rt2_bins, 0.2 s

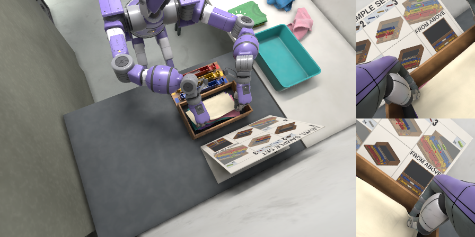R 708 68 77, 14 2 -99, 98 16 14, 0, tips 15 32 124, 18 46 124, 7 45 63, -10 43 56. L 678 267 63, 13 -8 -99, -99 5 -14, 0, tips 16 -52 121, 15 -65 125, 6 -45 63, -10 -43 56. Base. Camera 918 -153 933, -29 13 -95, 31 95 4

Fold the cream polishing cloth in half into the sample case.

0 131 128 123 128 127 127 255 128 128 128 128 128 128 128 128 128 128 128 128 132 128 124 128 128 127 255 128 128 128 128 128 128 128 128 128 128 128 128 128 128 128
